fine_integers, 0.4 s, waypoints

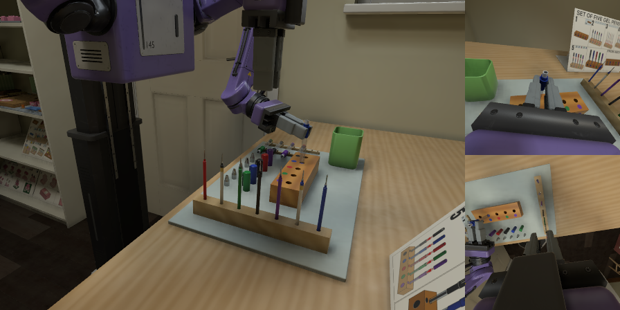R 499 -262 272, 0 0 -100, -3 -100 0, 20. L 525 -22 130, 92 -29 -25, -30 -95 1, 14. Base. Camera 630 -701 333, -36 86 -37, 92 39 2
49855,-26233,27180,31390,-416,16,2013,52457,-2200,13000,23187,-3486,17935,1396,0,0,0

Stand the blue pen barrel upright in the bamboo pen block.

49850,-26244,27180,31392,-416,18,2013,52466,-2186,11865,23192,-3474,17939,3,0,0,1
